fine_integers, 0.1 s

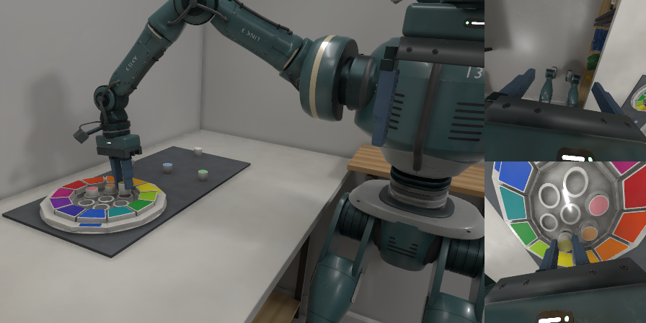R 270 -621 837, 1 16 -99, -5 -99 -16, 27. L 478 51 1126, 0 0 -100, 0 -100 0, 110. Base. Camera 874 62 1215, -82 -48 -32, -52 85 7
26968,-62139,83727,-29798,785,-13,2658,47772,5108,112629,31415,-6,-4,11000,0,0,0

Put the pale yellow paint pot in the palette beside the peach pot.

26969,-62138,83527,-29803,785,-8,14,47764,5117,112633,31415,-6,-3,11000,4,2,-1
